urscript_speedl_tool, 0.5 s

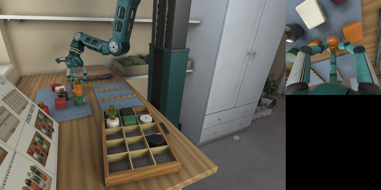R -384 346 927, 0 100 0, 47 0 88, 31, tips 0 -24 152, 21 12 153, -21 12 153. Base. Camera 1179, 1 42 91, 100 -3 0

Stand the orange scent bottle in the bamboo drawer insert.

speedl(in_tool([0.000, 0.000, 0.001, 0.00, 0.00, 0.00]), a=5)
rq_move(249)
set_thumb([0.000, 0.007, -0.001])
set_index([-0.016, -0.010, 0.000])
set_middle([0.017, -0.010, 0.000])
set_base([0.000, 0.000, 0.000])
